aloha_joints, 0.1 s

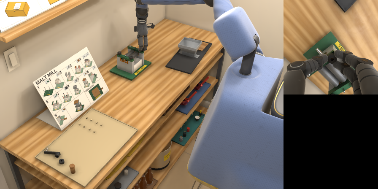R joints 110 51 -123 71 -77 17 -27, 861 -612 148, 1 1 -100, -72 70 0, 12, tips 0 -18 176, 15 17 178, -15 16 177. Torso joints 668. Base. Camera -147 1031 1297, 41 -67 -63, -85 -53 1
[1.921, 0.898, -2.139, 1.247, -1.351, 0.293, -0.475, 0.08, 0.000, -0.018, 0.176, 0.015, 0.017, 0.178, -0.015, 0.016, 0.177, 0.668, 0.000, 0.000, 0.000]

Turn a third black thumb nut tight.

[1.897, 0.912, -2.082, 1.246, -1.384, 0.264, -0.071, 0.00, 0.000, -0.007, 0.172, 0.015, 0.007, 0.174, -0.015, 0.010, 0.175, 0.667, 0.000, 0.000, 0.000]
